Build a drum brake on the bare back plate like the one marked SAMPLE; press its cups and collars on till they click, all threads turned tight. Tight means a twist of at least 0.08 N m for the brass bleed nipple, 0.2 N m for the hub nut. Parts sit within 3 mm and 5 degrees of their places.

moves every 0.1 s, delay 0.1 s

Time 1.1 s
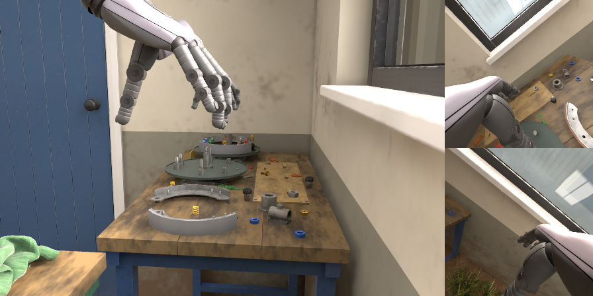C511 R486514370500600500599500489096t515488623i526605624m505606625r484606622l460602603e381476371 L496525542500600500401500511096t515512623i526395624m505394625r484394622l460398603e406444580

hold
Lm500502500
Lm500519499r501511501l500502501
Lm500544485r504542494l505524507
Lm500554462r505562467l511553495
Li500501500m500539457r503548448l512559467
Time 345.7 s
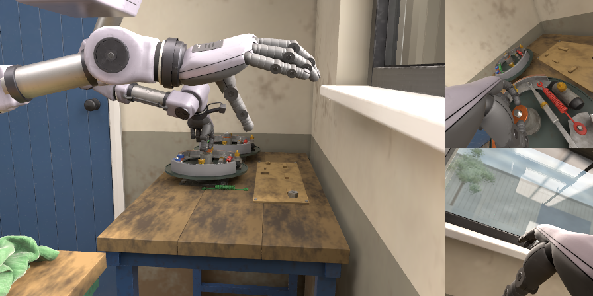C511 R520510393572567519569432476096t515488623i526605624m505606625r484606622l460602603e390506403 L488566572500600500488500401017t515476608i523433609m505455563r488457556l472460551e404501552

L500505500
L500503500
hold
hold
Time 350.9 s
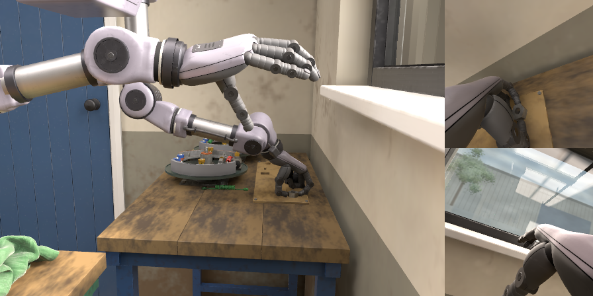C511 R520510393572567519569432476096t515488623i526605624m505606625r484606622l460602603e390506403 L550588524500600500406500467014t516475609i522435609m505457574r489460566l473462559e449520514

Lt500497500i500505500
Lt500500499i500501499
Lt500497498i500503498m500500498r500500499l500500499
Lt501494498i500505497m500500497r500500497l500500497
L500498500m500500497
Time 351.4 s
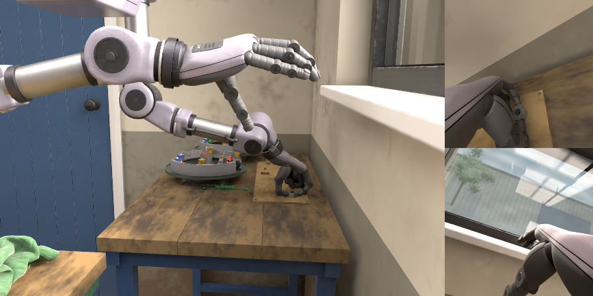C511 R520510393572567519569432476096t515488623i526605624m505606625r484606622l460602603e390506403 L550588524500600500406500467012t516474608i522437609m505456573r489460565l473462559e449520514

L501486501t500493498i499507497m500500497r500500497l500500498
L502473504500499500500m500500497r500500497l500500498
L506459510500498500500m500500497l500500498
L509451516500498500500m500500497r500500497l500500498
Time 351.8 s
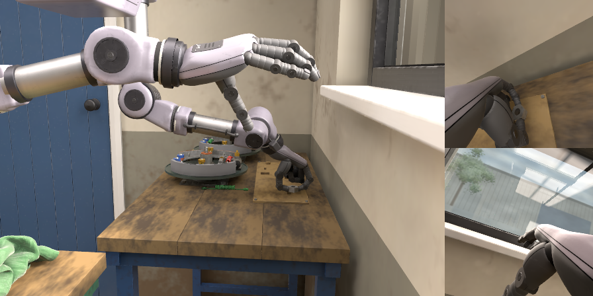C511 R520510393572567519569432476096t515488623i526605624m505606625r484606622l460602603e390506403 L551580525500600500406500466012t515473608i522437609m505456569r489460561l473462555e448520514

L512448520500497500500
L512454521500497500500t502494498m500500497r500499497l500499498
L508471513
Lm500500497l500499498
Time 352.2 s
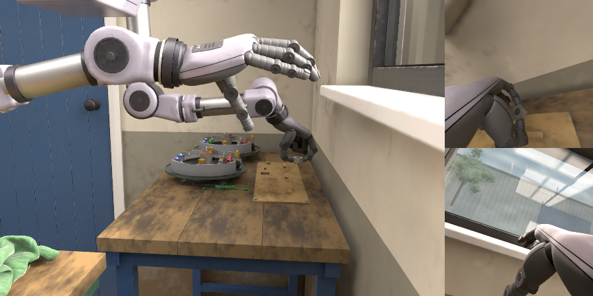C511 R520510393572567519569432476096t515488623i526605624m505606625r484606622l460602603e390506403 L555560533501600500407500463012t515473608i522437609m505456565r488459558l473462553e452520520

Lm500499498r500499499
L500500500
Lm500499499r500498499l500499499
B494502500
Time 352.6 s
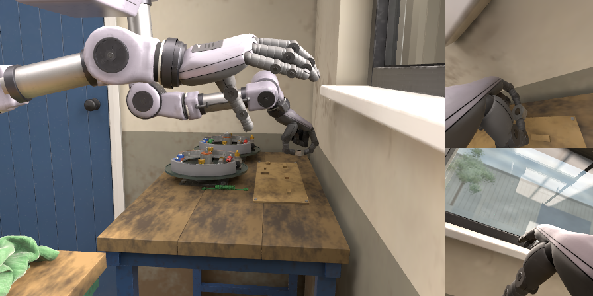C511 R520510393572567519569432476096t515488623i526605624m505606625r484606622l460602603e390506403 L556560533500600500407500463012t516473608i522437609m505455563r488458556l473461552e452520520

B484505500
B472508500
B462512500
B453515500
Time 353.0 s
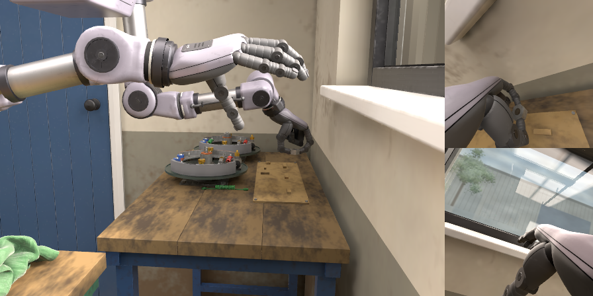C511 R513510396572567519569432476096t515488623i526605624m505606625r484606622l460602603e380506407 L548560536500600500407500463012t516473608i522437609m505455563r488457556l472460551e442520524

B445517499
B438519499
B435520500
B435520500
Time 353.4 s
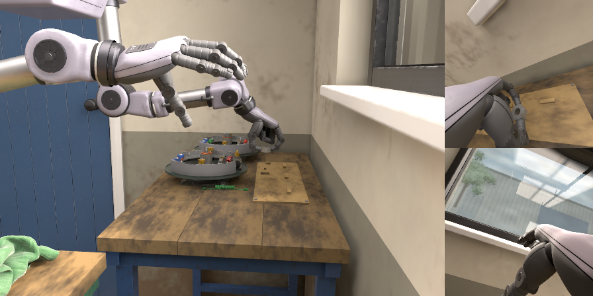C511 R493510405572567518569432476096t515488623i526605624m505606625r484606622l460602603e363506415 L529560544500600500407500463012t516473608i522437609m505455563r488457556l472460551e425520532

B435520500
B438519499
B442518500
B449515500
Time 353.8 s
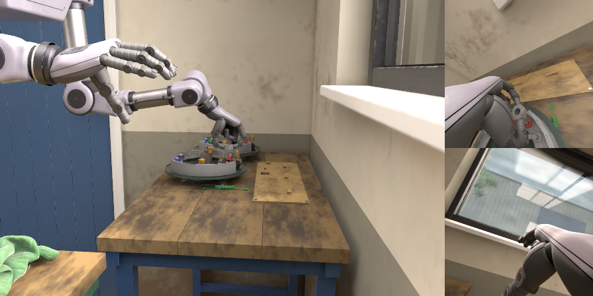C511 R464510417572567518569432475096t515488623i526605624m505606625r484606622l460602603e332506428 L500560557500600500407500463012t516473608i522437609m505455563r488457556l472460551e394520545

B458513500
B468510499
B479507500
hold
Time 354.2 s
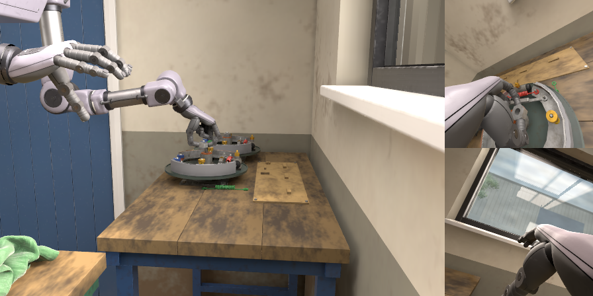C511 R449510423572567518569432475096t515488623i526605624m505606625r484606622l460602603e319506434 L485560563500600500407500463012t516473608i522437609m505455563r488457556l472460551e382520550

hold
hold
hold
hold
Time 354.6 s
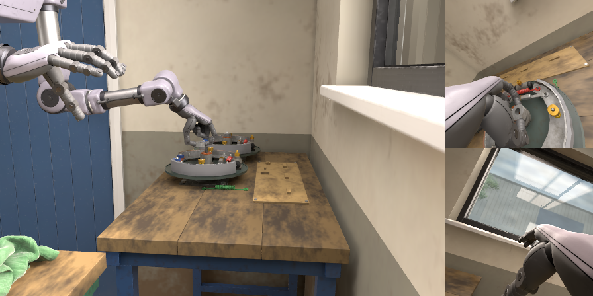C511 R448510424572567518569432475096t515488623i526605624m505606625r484606622l460602603e318506434 L484560564500600500407500463012t516473608i522437609m505455563r488457556l472460551e380520551

hold
hold
L505497511500498500500
L510495522500496500500
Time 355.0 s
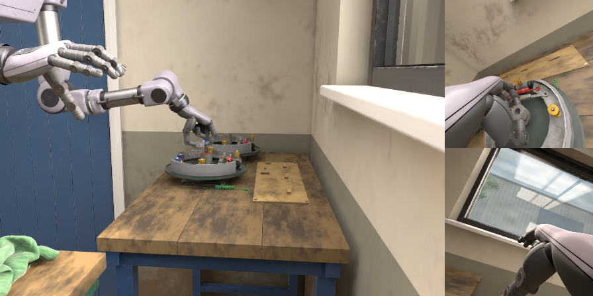C511 R448510424572567518569432475096t515488623i526605624m505606625r484606622l460602603e318506434 L484560564500600500407500463012t516473608i522437609m505455563r488457556l472460551e381520552

L513497525500496500500
L509503519500497500500
L504505509
hold
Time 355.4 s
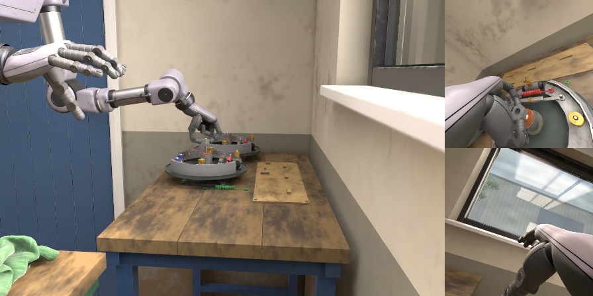C511 R448510424572567518569432475096t515488623i526605624m505606625r484606622l460602603e318506434 L488560573500600499409500458012t516473608i522437609m505455563r488457556l472460551e384519560

hold
L500499500
L500500500
L501502501501500500500
L501504501502500501500
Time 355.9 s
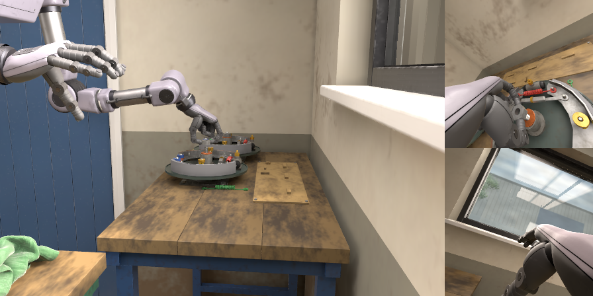C511 R448510424572567518569432475096t515488623i526605624m505606625r484606622l460602603e318506434 L488560573500600500409500458012t516473608i522437609m505455563r488457556l472460551e384519560

L501504500
L500505500
L500505500
L500506500
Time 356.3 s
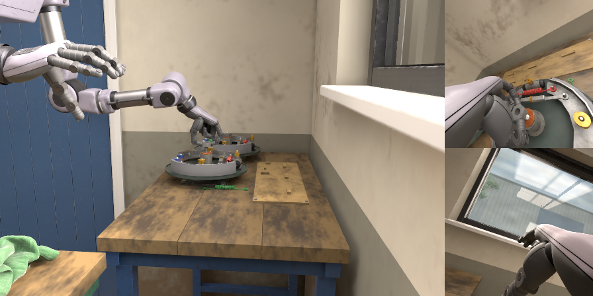C511 R448510424572567518569432475096t515488623i526605624m505606625r484606622l460602603e318506435 L488562573499600501409500458012t516473608i522437609m505455563r488457556l472460551e385519559

L500505500
L500505500
L500505500
L500505500t501494499i499508496l500499500
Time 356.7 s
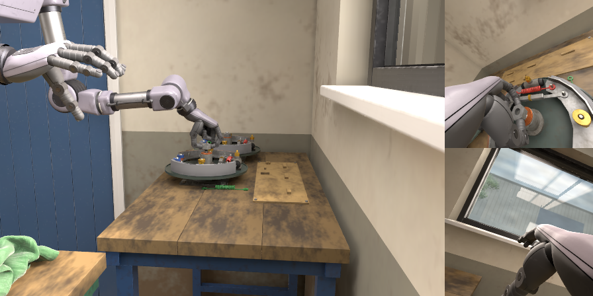C511 R448510424572567518569432475096t515488623i526605624m505606625r484606622l460602603e318506435 L488564573499600501409500458012t516473608i522437609m505455563r488457556l472460551e385519559

hold
hold
hold
hold
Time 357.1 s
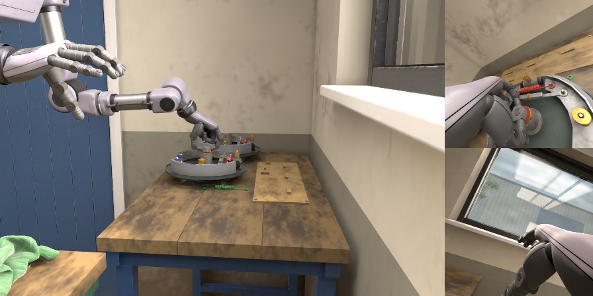C511 R448510424572567518569432475096t515488623i526605624m505606625r484606622l460602603e318506434 L488565573499600501409500458012t516473609i522438609m505455563r488457556l472460551e385519559

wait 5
Lt502489496i499512494m500500501r500500501l500501501
Lt503484493i499516490
L500500500500504500500t503483493
L501500500500522500500i499517490l500500499
L501500499500542500500t502483493m500500499r500500499
L501500499500553500500
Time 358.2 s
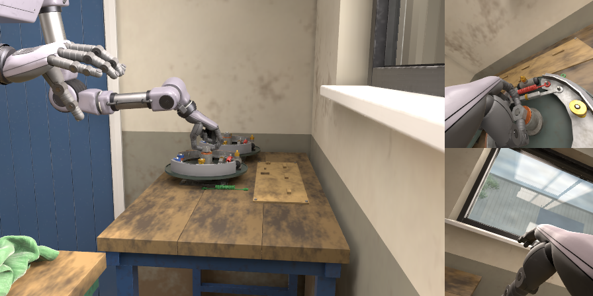C511 R448510424572567518569432475096t515488623i526605624m505606625r484606622l460602603e318506434 L489565573500600502401500486012t516473609i522438609m505455563r488457556l472460551e384519566

L501500499499556500500
L501500499499556500500
L501500499499556500500
L500500499500556500500
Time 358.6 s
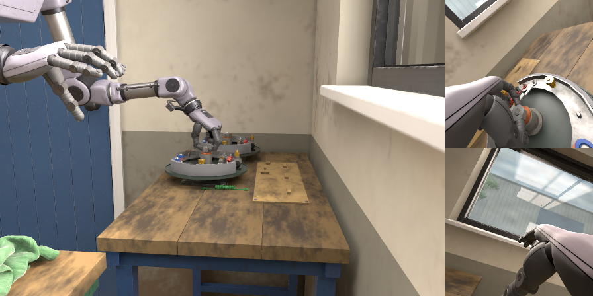C511 R448510424572567518569432475096t515488623i526605624m505606625r484606622l460602603e317506434 L489565573501600501421500561012t515473609i522438609m505455562r488457556l472460551e390513584

L500500499500556501500
L500500499500556501500
L500500500499557501500
L500500500499556501500
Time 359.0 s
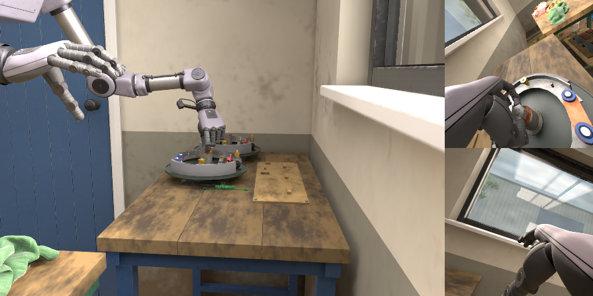C511 R448510424572567518569432475096t515488623i526605624m505606625r484606622l460602603e318506435 L489565572502600500488500599012t516473608i522438609m505455562r488457556l472460551e410507584

L500500500500557501500
L499500500501556500500
L499499500501553500500
L500499500501534501500
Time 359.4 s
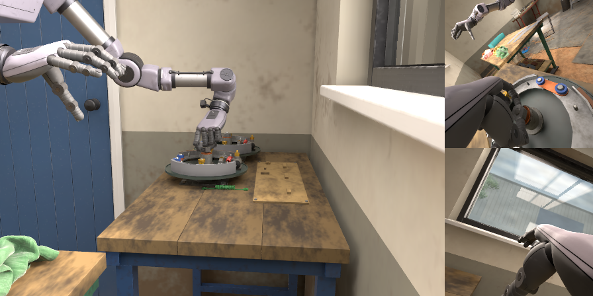C511 R448510424572567518569432475096t515488623i526605624m505606625r484606622l460602603e317506435 L489565571502600499554500584012t516473608i522438609m505455562r488457556l472460551e427500574

L500499500501515501500
hold
hold
Lt502487495i499514493
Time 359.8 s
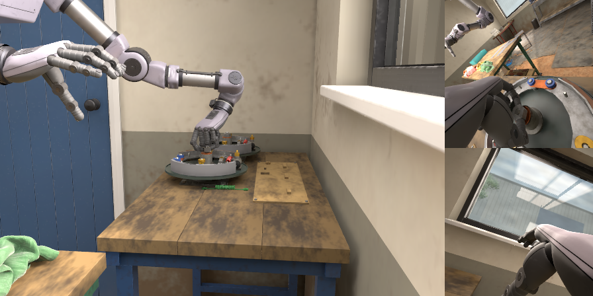C511 R448510424572567518569432475096t515488623i526605624m505606625r484606622l460602603e318506435 L488565571501600499571500571012t516473609i522438610m505455562r488457556l472460551e434496568

Lt501496499i500505498
Lt500501500i500499500
hold
Lt500501500
Li500500499
Lt500503499i500497499
Lt500507500i501492499m500501503r500501503l500501502
Lt500505500i501493500m500501506r500502506l500501504
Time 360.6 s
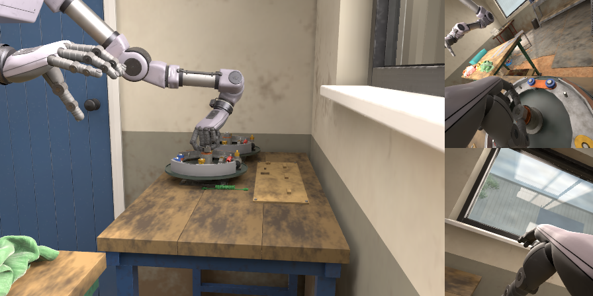C511 R448510424572567518569432475096t515488623i526605624m505606625r484606622l460602603e318506434 L488565571501600499571500571019t516478608i523432609m505455563r488457556l472461551e434496568

Lt500501500i500497501m500500507r500503507l500501504
Lm500500506r500502506l500501505
Lt500498500m500500505r500501504l500501505
L501500500500497500500m500501504
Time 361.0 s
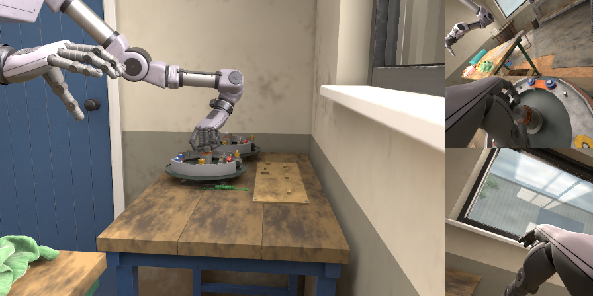C511 R448510424572567518569432475096t515488623i526605624m505606625r484606622l460602603e318506434 L488565571501600499571500571021t516479608i523429610m505456572r489460565l473462558e434496568

L501501501500477500500
L501501502500455500500m500500501r500500501
L499501503500443500500
L500500502499441500500
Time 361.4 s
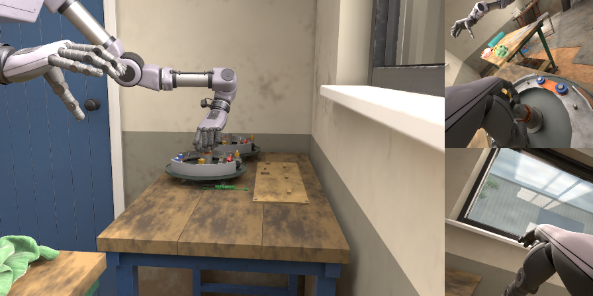C511 R448510424572567518569432475096t515488623i526605624m505606625r484606622l460602603e318506434 L489565572501600500537499593020t516478609i523429610m505457574r489460566l473462559e428500573

L501499501499441499500
L500499501499441499500
L499500501499441499500
L499500501499441499500
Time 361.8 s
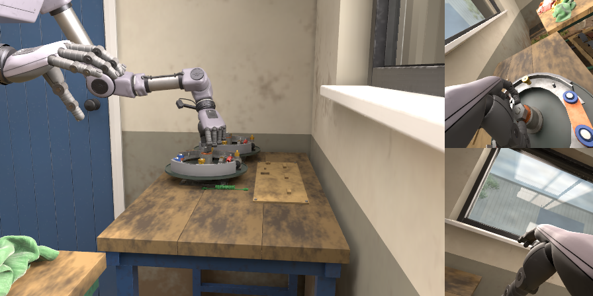C511 R448510424572567519569432475096t515488623i526605624m505606625r484606622l460602603e318506434 L489565573500600502447499585020t516478609i523429610m505457574r489460566l473462559e399510586

L500499500499440499500
L499499500500440498500
L499500500501441498500
L499500501501442499500
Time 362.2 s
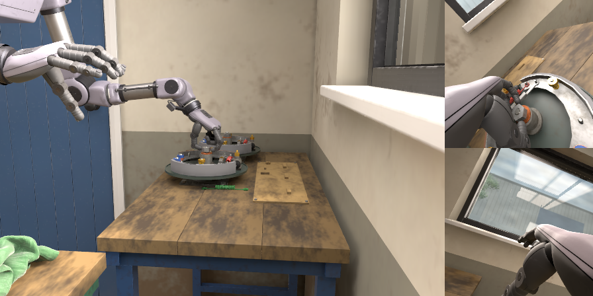C511 R448510424572567518569432475096t515488623i526605624m505606625r484606622l460602603e318506434 L489565573500600501404499526020t516478609i523429610m505457574r489460566l473462559e387515579

L499499500501441499500
L499499500501441500500
L499500499501441500500
L500499499502441500500
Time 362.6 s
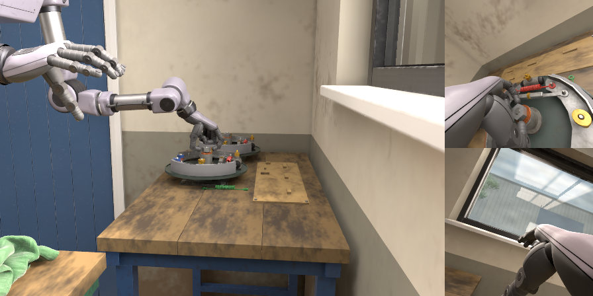C511 R448510424572567518569432475096t515488623i526605624m505606625r484606622l460602603e318506435 L488565573499600500416499446020t516478609i523429610m505457574r489460566l473462559e385519559

L499499499502441500500
L499499499501442500500
L500499499501441501500
L500499499501444501500
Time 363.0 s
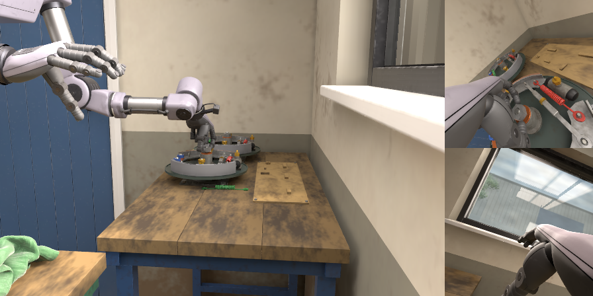C511 R448510424572567518569432475096t515488623i526605624m505606625r484606622l460602603e318506435 L487565573499600499484499401020t516478609i523429610m505457574r489460566l473462559e399517546

L501498499501465501500
L499499500501485501500
hold
hold
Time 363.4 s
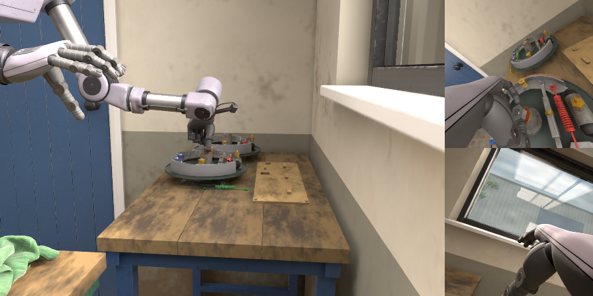C511 R448510424572567518569432475096t515488623i526605624m505606625r484606622l460602603e318506435 L487565573499600500525500403020t516478609i523429610m505457574r489460566l473462559e413512544

L501499499t500499500i500502500
Lt500496500i500505500
Li500505500
L500500500500503500500t500496500i500505500
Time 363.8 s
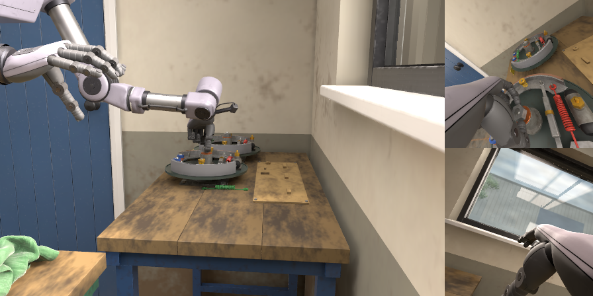C511 R448510424572567518569432475096t515488623i526605624m505606625r484606622l460602603e318506434 L487565572499600500525500403015t516475609i523433610m505457574r489460566l473462559e413511544

L500500500500521500500i500505500
L500501500500540500500i500506500
L499501501500550500500t500500499i500504498
L500501501500554500500t500494497i499509495m500500498r500499498l500500498
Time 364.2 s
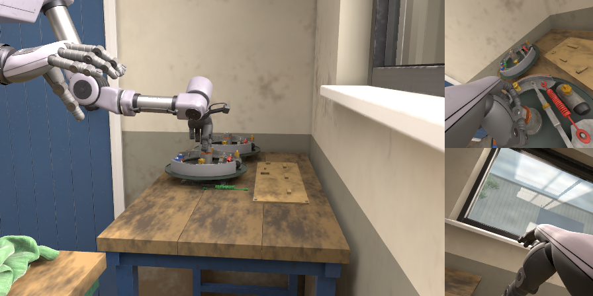C511 R448510424572567518569432475096t515488623i526605624m505606625r484606622l460602603e318506434 L488565573498600500480500402013t516474609i522436611m505457574r489460566l473462559e402516545

L500501500500555500500t501487494i499514491m500500497r500500497
L500500500500553499500t502485494i499515492m500500497r500500497l500500497
L501500500499553499500t502484494i498517492m500500497r500500497
L501500500499554499500t503484494m500500497r500500497l500500498
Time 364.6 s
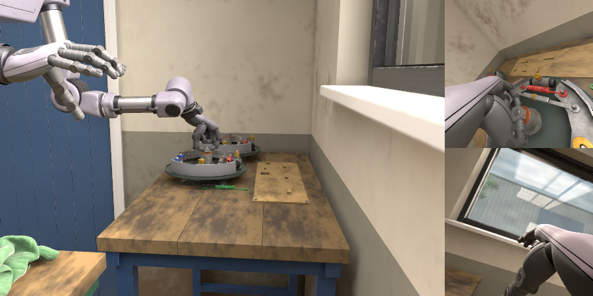C511 R448510424572567518569432475096t515488623i526605624m505606625r484606622l460602603e318506434 L488565573499600501418500443011t514473608i522437609m505456570r489460562l473462556e387519555

L501500500500554499500i499516491m500500497r500500497l500500498
L501500500500553500500m500500497r500500497l500500498
L501500500499555500500
L501500500499554500500m500500497r500499498l500499498
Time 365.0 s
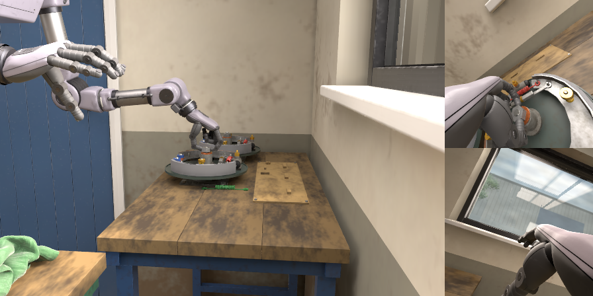C511 R448510424572567518569432475096t515488623i526605624m505606625r484606622l460602603e317506434 L489565572500600502401500517011t514473608i522438610m505456567r489460559l473462554e384517573

L501500500499553500500
L502500500499553500500
L502500500499553500500t504483493m500499498r500499499l500499499
L502500499499554500500
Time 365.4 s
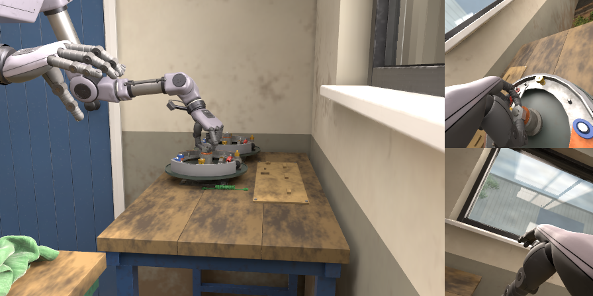C511 R448510424572567518569432475096t515488623i526605624m505606625r484606622l460602603e317506434 L489565572501600501432500574011t514473608i522438610m505456564r488459557l473461552e392513584

L502500499499553500500
L502500499499554500500r500499499l500499499
L502500499500554501500
L502500498500555501500
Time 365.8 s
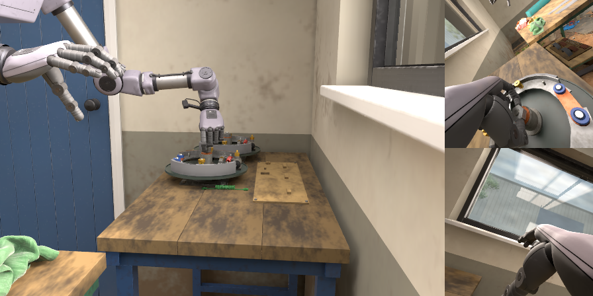C511 R448510424572567518569432475096t515488623i526605624m505606625r484606622l460602603e318506435 L488565572502600500511500599012t515473608i522438609m505455563r488457556l472460551e417505580

L501500498500554501500
L501499498500550501500
L501499498500532501500
L502499498500513500500
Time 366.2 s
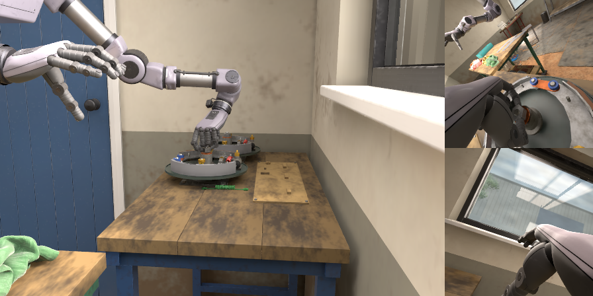C511 R448510424572567518569432475096t515488623i526605624m505606625r484606622l460602603e318506435 L488565572501600499569500572011t515473608i522438610m505455563r488457556l472460551e434496568

L502499498500503500500
hold
hold
L501500499
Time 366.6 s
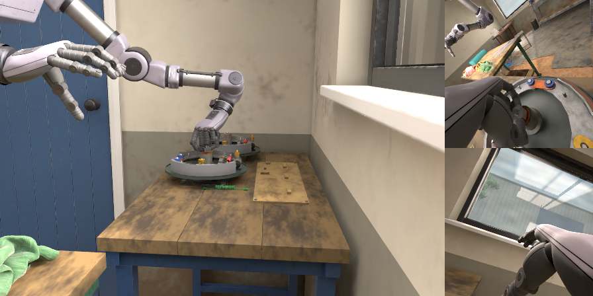C511 R448510424572567518569432475096t515488623i526605624m505606625r484606622l460602603e318506435 L488565572501600499571500570011t515473608i522438610m505455563r488457556l472460551e434496568

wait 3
L501500499t503486495i499514493
Lt501494498i499506497
Lt500501500i500500501
Li500499500
Lt500501500
Lt500501500i500499499
Lt500503500i500498500
Lt500506500i501493500m500501502r500501502l500501502
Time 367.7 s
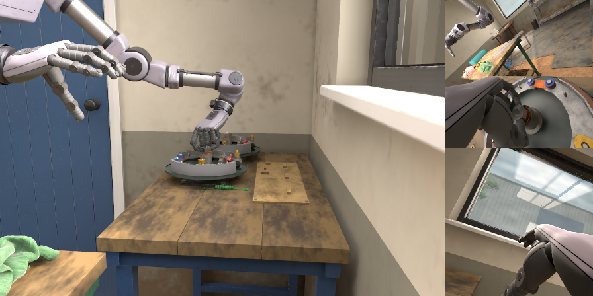C511 R448510424572567518569432475096t515488623i526605624m505606625r484606622l460602603e318506434 L488565571501600499571500570015t515475608i523435610m505455563r488457556l472460551e435496568

Lm500501506r500501505l500501504
Lt500502500m500502507r500503506l500501504
Lt500499500m500500506r500502506l500501505
Lm500500505r500501505l500501504
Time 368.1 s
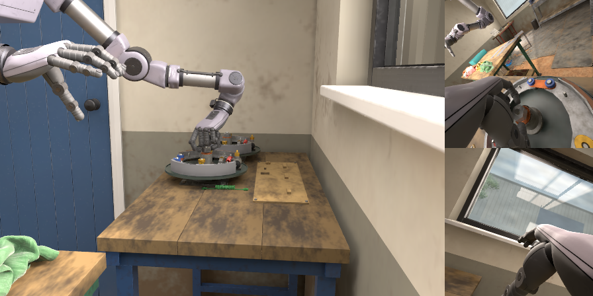C511 R448510424572567518569432475096t515488623i526605624m505606625r484606622l460602603e318506434 L488565571501600499571500570022t515480608i523429610m505457570r489460562l473461556e435496568

L500500500500499500500l500501503
L501500500500481500500m500500502l500501502
L502500500500458500500r500500501
L500500502500445500500
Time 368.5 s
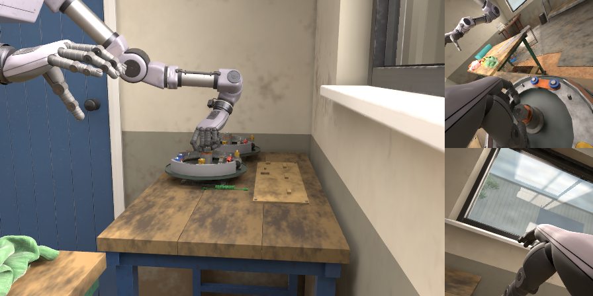C511 R448510424572567518569432475096t515488623i526605624m505606625r484606622l460602603e318506434 L489565571501600500549500587021t515479608i523429610m505457573r489460566l473462559e429499573

L500500501500441500500m500500501
L500500501499440499500
L500500501499440499500
L499500501499440499500
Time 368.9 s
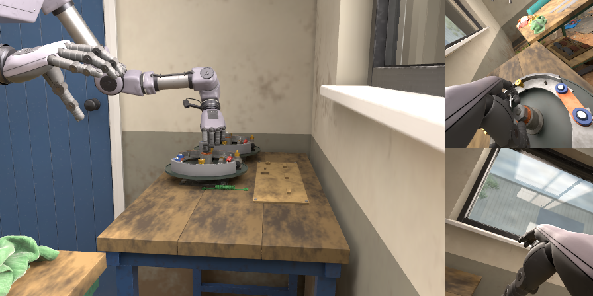C511 R448510424572567519569432475096t515488623i526605624m505606625r484606622l460602603e318506434 L489565572501600502470498595021t515479608i523429610m505457574r489460566l473463559e406508585

L499500500499440499500
L499500501499441498500
L499499501500440498500
L499499501500441499500
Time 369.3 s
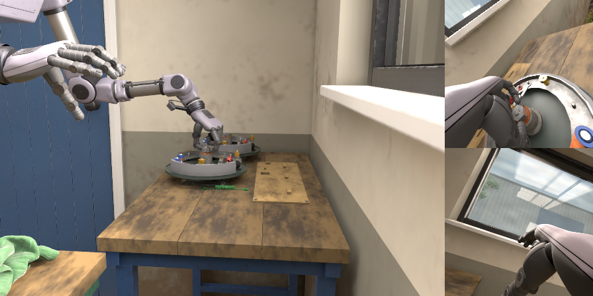C511 R448510424572567518569432475096t515488623i526605624m505606625r484606622l460602603e318506434 L489565573500600501408499540021t515479608i523429610m505457574r489460566l473463559e387515580

L499499500500441499500
L499500500501440499500
L499500499501441500500
L499500499501440500500
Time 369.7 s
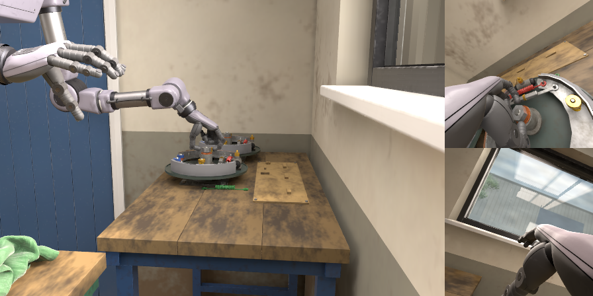C511 R448510424572567518569432475096t515488623i526605624m505606625r484606622l460602603e318506435 L488565573499600500409499459021t515479608i523429610m505457574r489460566l473463559e385519559

L499499499502440500500
L499500499502441500500
L499499499501441500500
L500499499501441501500
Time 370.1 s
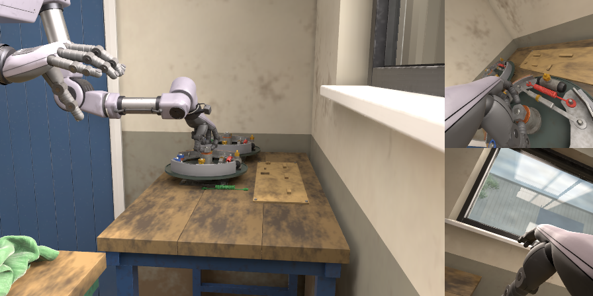C511 R448510424572567518569432475096t515488623i526605624m505606625r484606622l460602603e318506435 L488565572499600500459499409021t515479608i523429610m505457574r489460566l473463559e394518548

L500499499501442501500
L500499499501459501500
L499499500501482501500
L498500500
